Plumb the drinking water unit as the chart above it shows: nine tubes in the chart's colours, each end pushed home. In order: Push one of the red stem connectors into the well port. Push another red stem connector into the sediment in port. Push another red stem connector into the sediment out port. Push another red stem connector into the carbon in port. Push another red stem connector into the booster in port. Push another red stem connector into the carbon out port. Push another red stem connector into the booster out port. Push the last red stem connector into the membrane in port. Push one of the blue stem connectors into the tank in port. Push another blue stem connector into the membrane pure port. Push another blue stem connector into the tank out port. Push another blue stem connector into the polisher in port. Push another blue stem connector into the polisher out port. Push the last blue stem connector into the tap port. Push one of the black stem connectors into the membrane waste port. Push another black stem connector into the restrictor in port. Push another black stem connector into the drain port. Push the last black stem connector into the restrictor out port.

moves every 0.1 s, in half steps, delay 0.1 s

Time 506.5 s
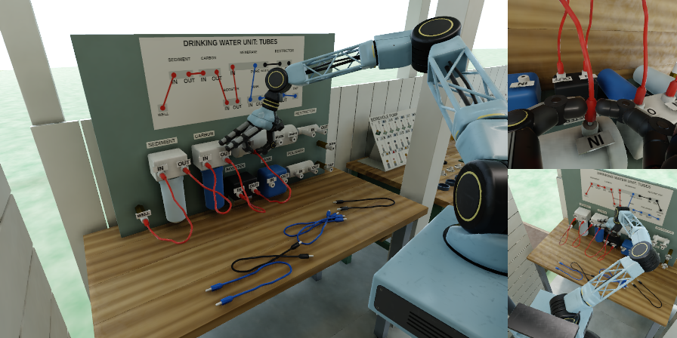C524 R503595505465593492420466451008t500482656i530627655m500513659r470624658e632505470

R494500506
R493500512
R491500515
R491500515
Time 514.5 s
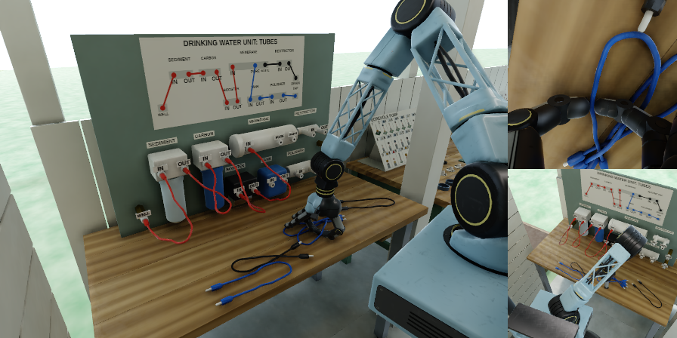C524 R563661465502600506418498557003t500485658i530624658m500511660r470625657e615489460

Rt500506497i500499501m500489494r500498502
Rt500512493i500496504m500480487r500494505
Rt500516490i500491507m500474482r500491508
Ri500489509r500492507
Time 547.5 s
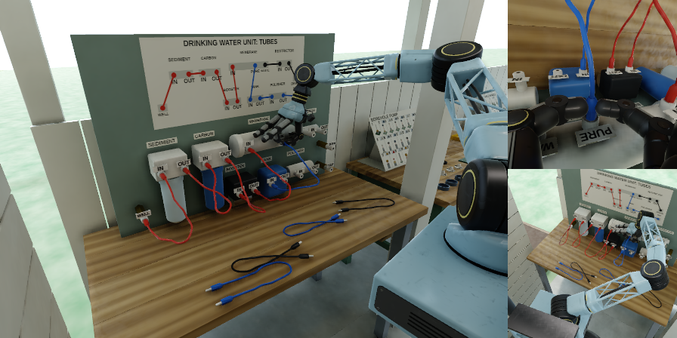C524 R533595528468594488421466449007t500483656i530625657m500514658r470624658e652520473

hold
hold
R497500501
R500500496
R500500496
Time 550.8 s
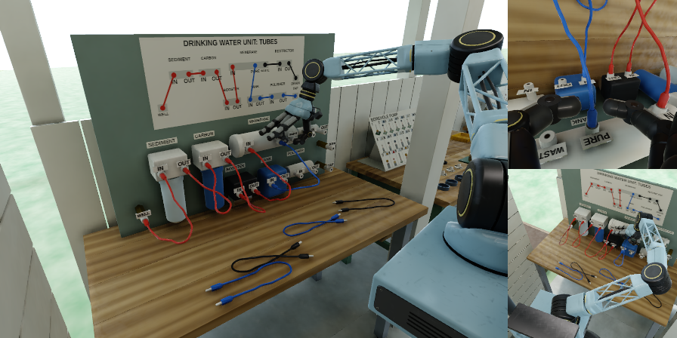C524 R543591517468594493414468459026t500474658i530621660m500523660r470622659e663510463

R560528412501556491500e543404414
R556538412499560490500i500505496
R552540417498562492500i500505496
R555542421496564491500i500503497
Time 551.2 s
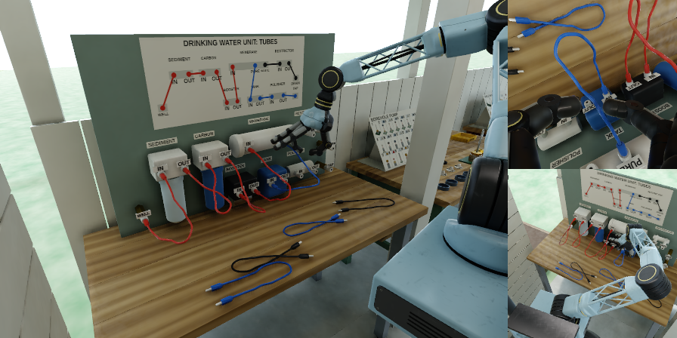C524 R554598500473596506404473498026t500474658i530624658m500523660r470622659e667489446

R558544423495564492500e464406420
R557544425494566491500e451414426
R560546429494568491500i500503497e441422432
R559544430491568492500e434430439
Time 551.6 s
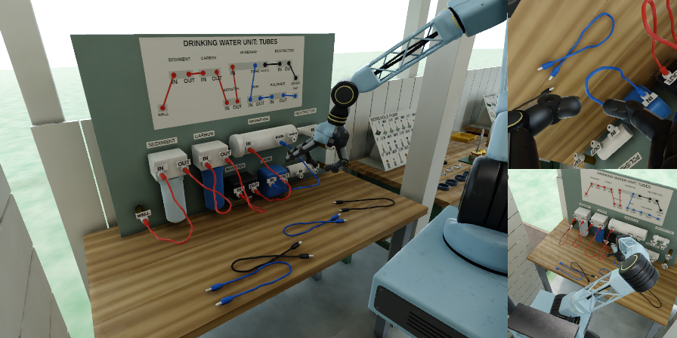C524 R565606487482598512410479538026t500474658i530622659m500523660r470622659e661474433

R559544433490568494500e435444449
R558546439490568494500e439458465
R555552444488568493500
R547558449485568493500
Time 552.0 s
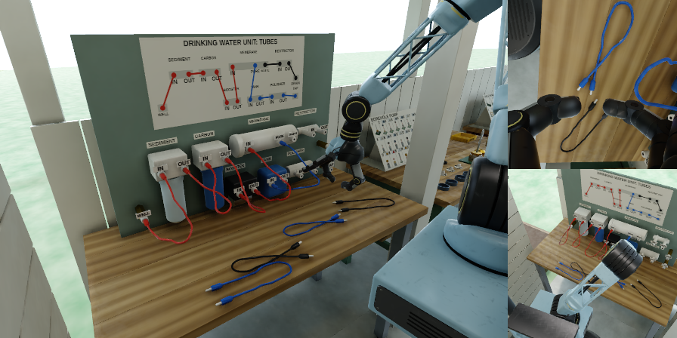C524 R579617472494599511443487581026t500474658i530622659m500523660r470622659e645461422

R540564454484568495500
R535572458481566496500e471524548
R529580464479566496500e483540567
R524586468478564498500e490552578
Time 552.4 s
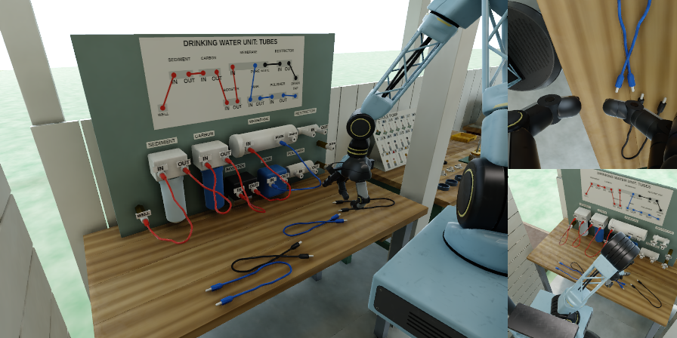C524 R586630464499600502481498598026t500474658i530622659m500523660r470622659e639462427

R519588472479560499500e495556579
R513580478486546501500e495554570
R511570486490530501500
R505544491
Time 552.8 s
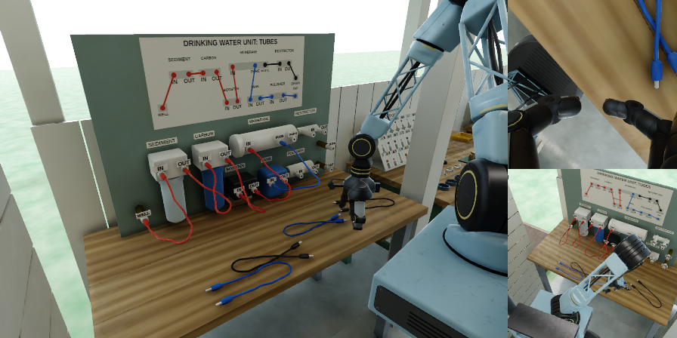C524 R589647459497599489519511598026t500474658i530622659m500523660r470622659e638473442

R502518497500504500500
hold
R500498500500500500500
hold
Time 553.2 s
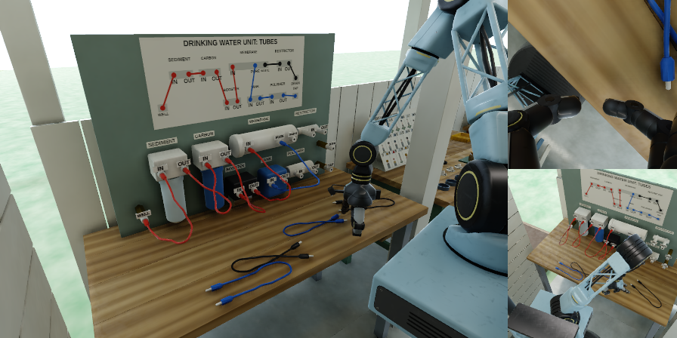C524 R590651458497599489522512597026t500474658i530622659m500523660r470622659e637477447

hold
hold
hold
R498500499
hold
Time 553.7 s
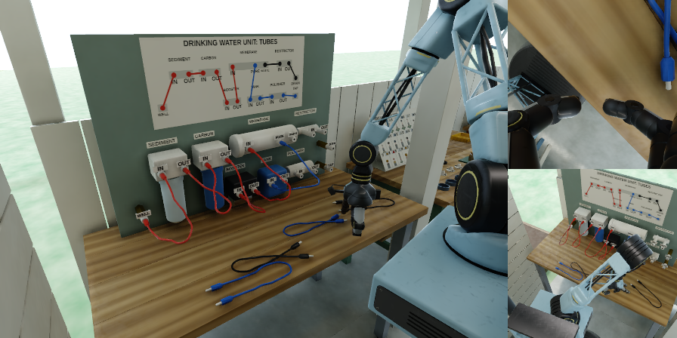C524 R590651458497599488522512597026t500474658i530622659m500523660r470622659e637477447

R497500501
hold
hold
hold
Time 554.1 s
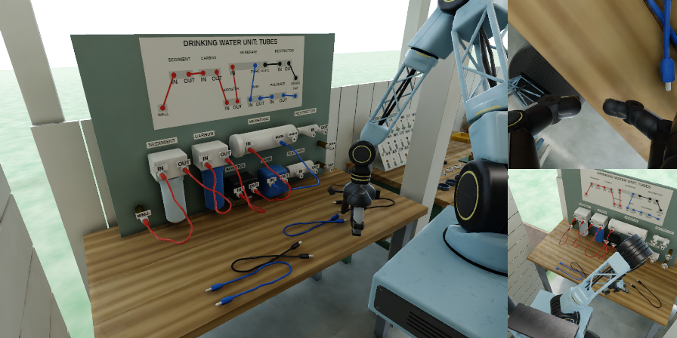C524 R589651458497599488522512597026t500474658i530622659m500523660r470622659e637477447

R501516498
R503534499
R502540501
R499530502
R500516500
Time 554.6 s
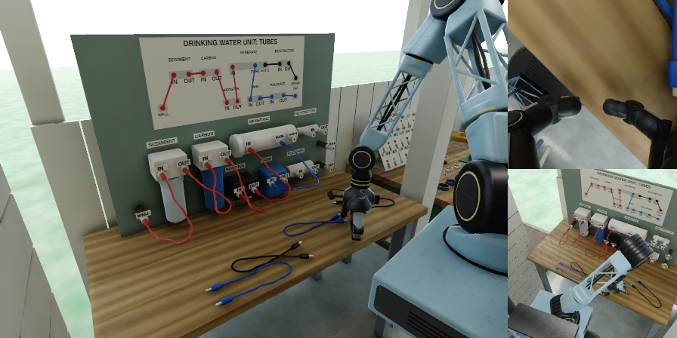C524 R590657458496599488522513597026t500474658i530622659m500523660r470622659e633482452

Ri500502498r500502498
Ri500502498r500502498
hold
Ri500503497r500503497
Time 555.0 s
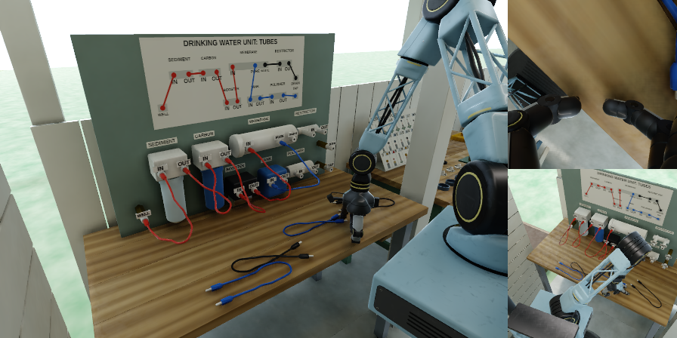C524 R590658458497599489522511597026t500474658i530623659m500523660r470623659e630481452

R497502489
R494502468r500504496
R489502449i500504496
R485502440i500504496r500503496e453488493
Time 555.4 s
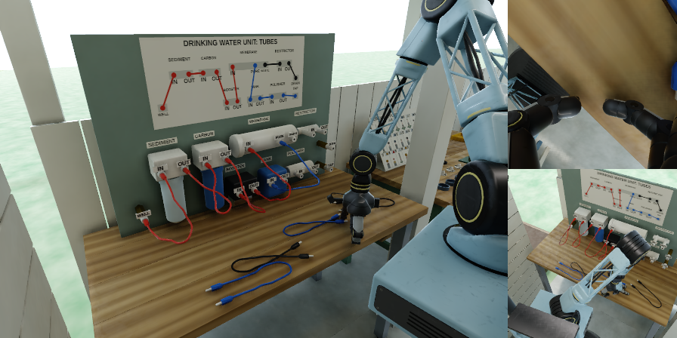C524 R589658456497599489522511597026t500474658i530623658m500523660r470624658e628480451

R485490447498500499500i500504496r500503496e469484486
R489470461i500504495r500500499
R495452478i500503496r500503496
R500446488i500501499r500503497
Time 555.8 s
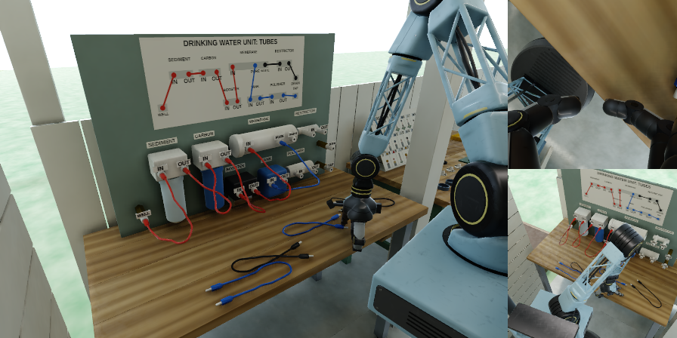C524 R586655446497599489523511597026t500474658i530624657m500523660r470622659e621476447

R499458497i500501499r500503497
R500478500
Ri500504497
Rr500503497
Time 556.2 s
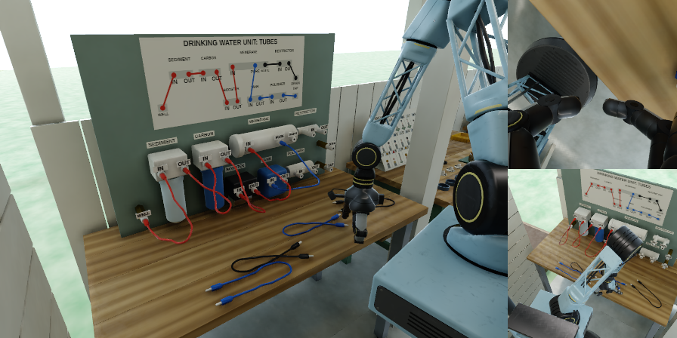C524 R586647444497599489523511597026t500474658i530622659m500523660r470620661e627470440

Ri500502498r500503497
R500500504r500503497
R499500525501498498500r500506494
R498500546503496495500
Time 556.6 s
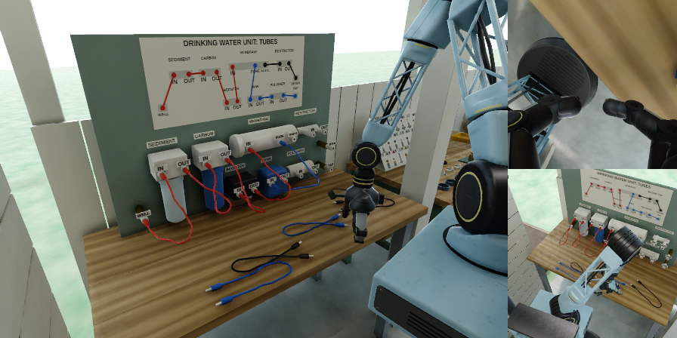C524 R586647444497599488523512597026t500474658i530625657m500523660r470618663e628470441

R498502564505494491500e498512515
R498502573505492491500e496514519
R498500576507492492500e491514518
R497500575508494491500e485512517
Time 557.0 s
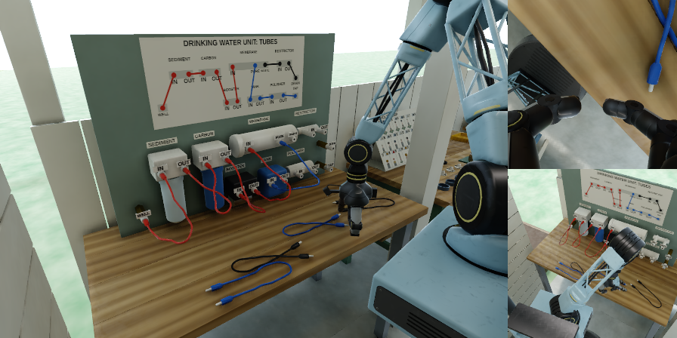C524 R586647456502600491519508598026t500474658i530625657m500523660r470619662e629473443

R497500575508494491500e482514517
R499500574506492490500e482514517
R499500567505494491500e483514516
R497502555506494494500e486512512
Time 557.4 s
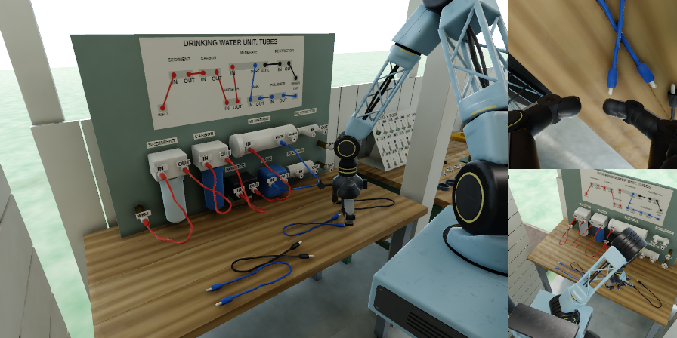C524 R586647473509599496514503599026t500474658i530625657m500523660r470619662e626477448

R499500532505498496500e490504505
Re493500503
hold
hold
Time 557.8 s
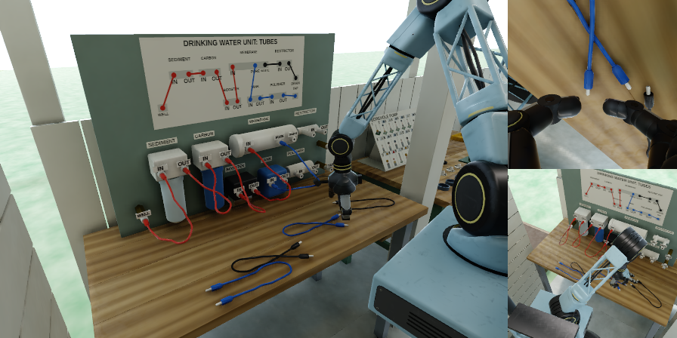C524 R586648479511599498513501599026t500474658i530625657m500523660r470619662e625478449

hold
hold
hold
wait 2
R496510500500512500500
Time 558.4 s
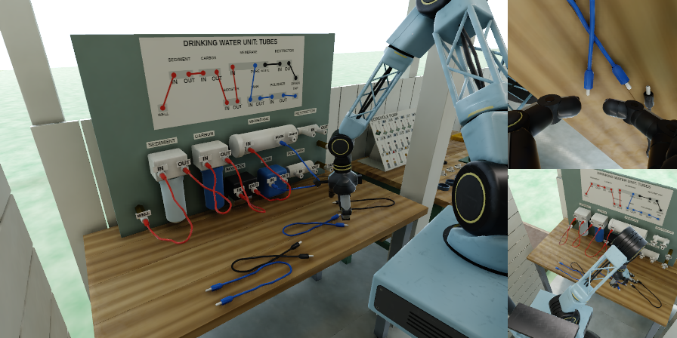C524 R586648479511599498513500599026t500474658i530625657m500523660r470619662e625478449

R491522499500526500500
R485532498500536500500
R485534498500538500500
R489536498500530500500e477524523
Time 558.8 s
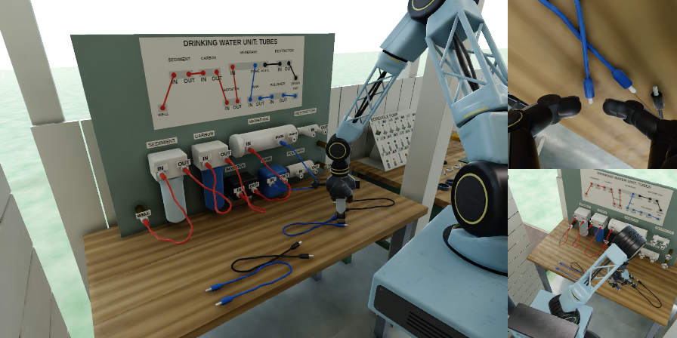C524 R584652479511599496531500595026t500474658i530625657m500523660r470619662e621480452

R494538499500520500500e481526524
R496538500e479526523
R496532500e482520517
R498520499e489512510
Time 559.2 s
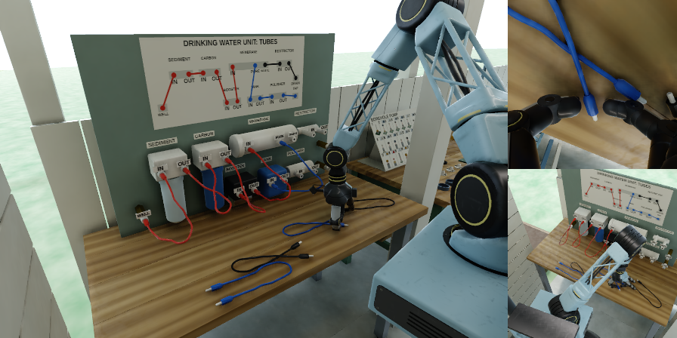C524 R582660479510599494542501591026t500474658i530625657m500523660r470619662e617485457

Re496502502
hold
Rt500501500i500497502m500498500r500505496
R503504499t500503499i500493506m500495498r500501500
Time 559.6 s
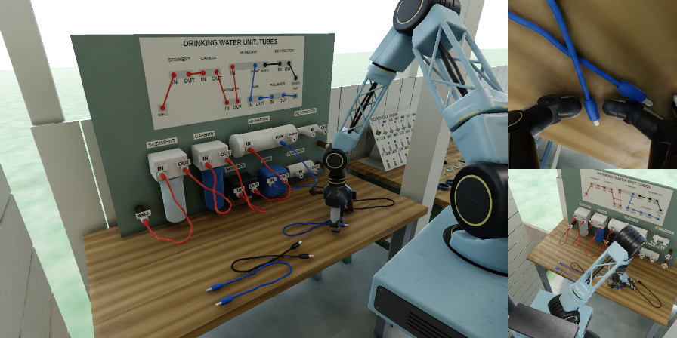C524 R582661479510599495542500591025t500474657i530625657m500523659r470619662e615487458

Rt500506498i500493506m500490496r500497502
R501504498500500500500t500512496i500493506m500483492r500495504
Rt500515493i500493506m500479488r500492506
Rt500514494i500492506m500481490r500492506
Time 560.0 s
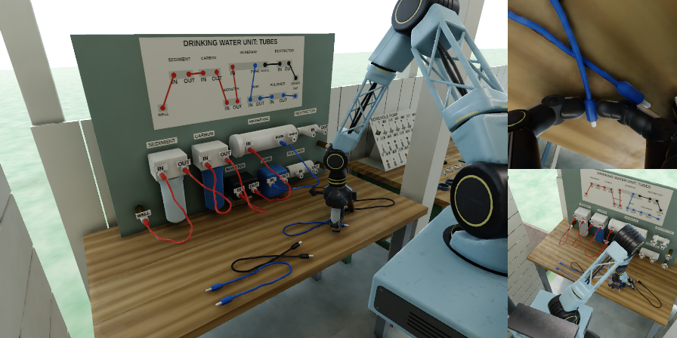C524 R582661479511599496542499591010t500480655i530623658m500514655r470618662e614486457

Rt500514494m500481490r500492506
Ri500492506m500480489r500492506
Rt500514494i500492506m500478488r500492505
Rt500514493r500492505
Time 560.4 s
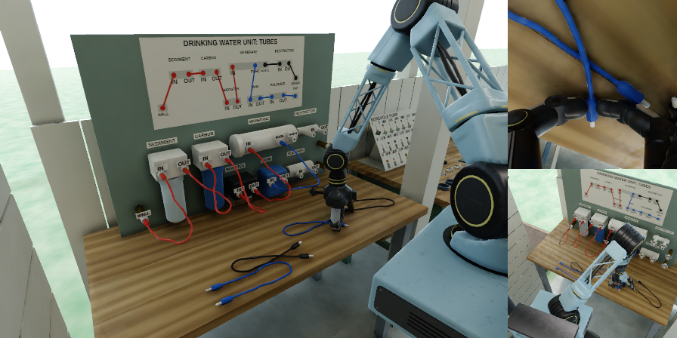C524 R582661479511599497542498591008t500483655i530620660m500514657r470613667e613486457

Rt500515493i500492506m500477487r500493505
Ri500503497r500502498
Ri500511490r500514489
Rr500508494
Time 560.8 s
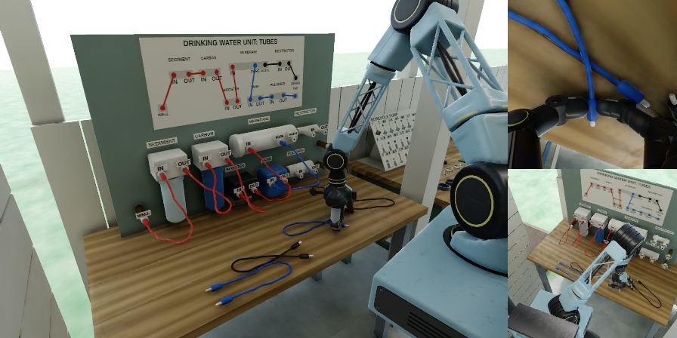C524 R582661479511599497542498591008t500483656i530623658m500514658r470613667e613486457

R500506500r500506495
R502506501i500501499r500506495
Ri500498502
R500506500i500497503r500506495
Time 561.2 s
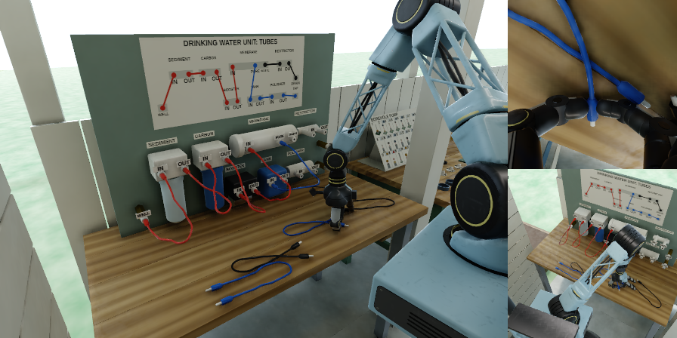C524 R582661479510599495542500591008t500483656i530629652m500514658r470619662e615486457

hold
hold
hold
R502478501
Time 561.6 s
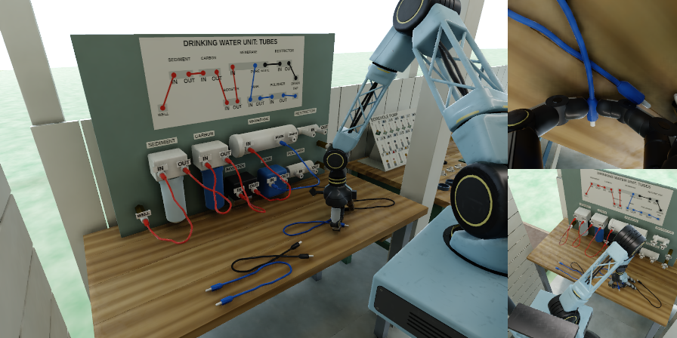C524 R582661479510599495542500591008t500483656i530627654m500514658r470623658e615486457

R504452505500494500500e528470473
R515430518503474499500e544458461
R526430530504456500500e553460459
R533440541504442500500e557466464
